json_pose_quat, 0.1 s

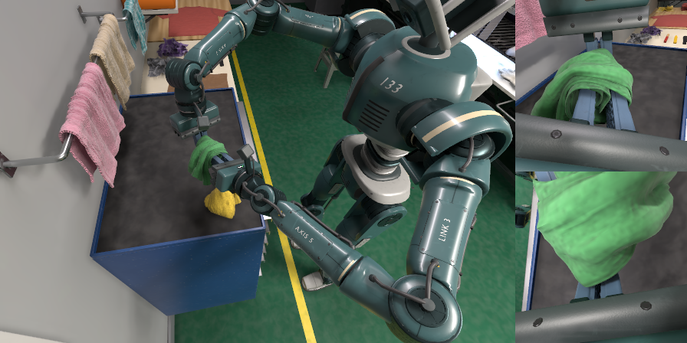R 541 -6 1116, -7 16 -98, 87 49 1, 3. L 516 39 1144, 50 -85 -16, -84 -43 -33, 13. Base. Camera 506 489 1639, -14 -60 -79, -98 18 4
{"right": {"position": [0.541, -0.006, 1.116], "rotation": [0.072, -0.502, -0.860, -0.049], "gripper": 0.003}, "left": {"position": [0.516, 0.039, 1.144], "rotation": [0.223, 0.587, -0.487, 0.607], "gripper": 0.013}, "base": [0.000, 0.000, 0.000]}

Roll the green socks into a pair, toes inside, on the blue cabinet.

{"right": {"rotation": [0.072, -0.503, -0.860, -0.050], "gripper": 0.004}, "left": {"position": [0.511, 0.048, 1.145], "rotation": [0.227, 0.590, -0.481, 0.607]}}
